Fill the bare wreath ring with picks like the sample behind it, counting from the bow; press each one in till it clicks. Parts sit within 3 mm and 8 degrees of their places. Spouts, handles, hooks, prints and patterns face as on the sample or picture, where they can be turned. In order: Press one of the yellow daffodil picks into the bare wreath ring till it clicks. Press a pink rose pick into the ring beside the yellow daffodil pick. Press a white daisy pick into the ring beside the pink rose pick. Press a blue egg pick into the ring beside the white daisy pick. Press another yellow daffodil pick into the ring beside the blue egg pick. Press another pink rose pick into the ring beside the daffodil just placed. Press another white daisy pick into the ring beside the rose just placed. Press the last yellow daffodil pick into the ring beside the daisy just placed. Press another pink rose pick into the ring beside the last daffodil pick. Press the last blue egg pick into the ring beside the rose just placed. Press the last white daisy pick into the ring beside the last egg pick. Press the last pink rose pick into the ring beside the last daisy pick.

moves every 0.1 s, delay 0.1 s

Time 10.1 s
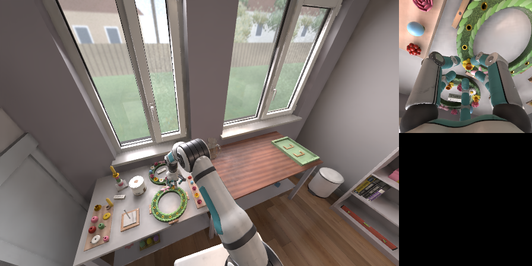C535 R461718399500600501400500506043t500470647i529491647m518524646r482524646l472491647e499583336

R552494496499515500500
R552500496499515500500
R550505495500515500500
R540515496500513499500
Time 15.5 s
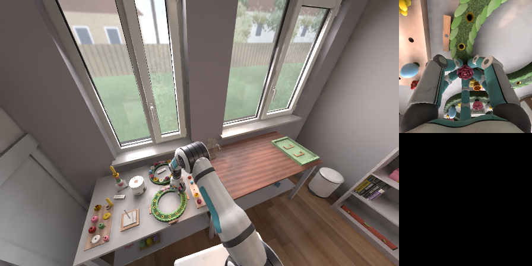C535 R462733396500600500407500536028t500477646i522492647m513517646r487517646l478492646e496592340

R502500499t500500499i500500499m500500499r500500499l500500499
R502499499t500500499m500501499r500501499
R501498499t500496500i504500500m502504500r498504500l496499500
R501496499t500494500i506499500m504505501r496506501l494499500
R501490499t500495501
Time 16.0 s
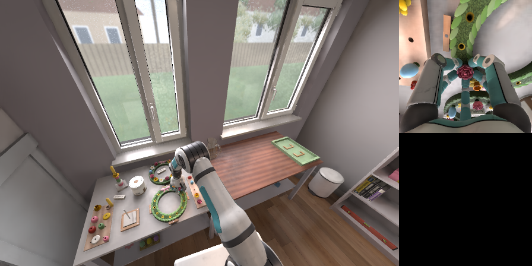C535 R462732395500600500407500536034t500474646i524492646m514520645r486520645l476491646e496591339

R502483499500499500500t500498501i503499500r498503501l497500501
R504474501500498500500
R509467504500496500500
R524471510500490500500
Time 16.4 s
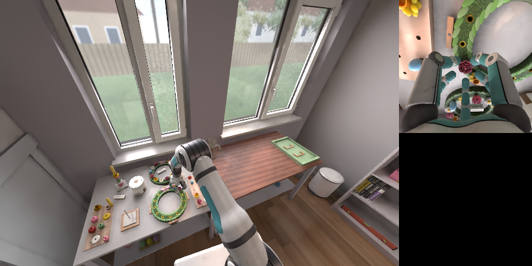C535 R463724396500600500406500534042t500470647i528491646m517523646r483524647l472491647e499584336

R539480518500485500500
R547490522500482500500
R549496523500482500500
R549499523500482500500
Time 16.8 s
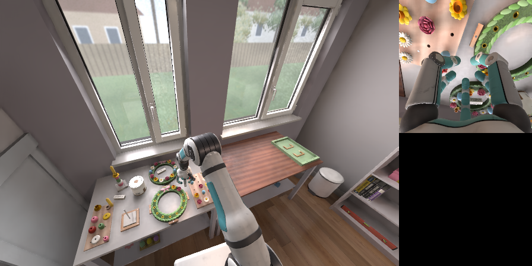C535 R479717404500600500401500511042t500470647i528491646m517523646r483524647l472491647e509581339

R549499523500482500500
R549501523500482500500
R548505522500482499500
R539515517501483499500
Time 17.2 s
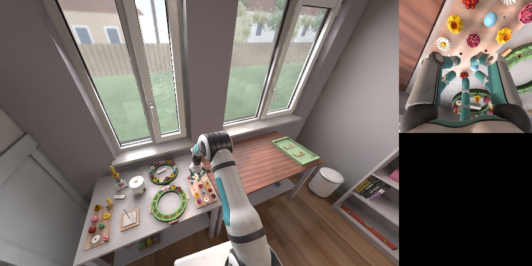C535 R501717414499600499401499484042t500470647i528491646m517523646r483524647l472491647e520584345

R528524512501486500500
R514527506501492500500
R504526501
R500520499
